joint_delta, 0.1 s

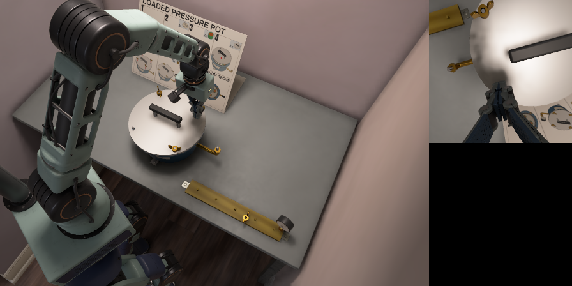R joints -5 27 9 114 -6 39 -5, 459 100 156, 0 0 -100, -40 92 0, 0. Torso joints 402. Camera 124 -408 1072, 30 37 -88, 78 -62 0

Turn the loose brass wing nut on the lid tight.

R462513503479498514539501
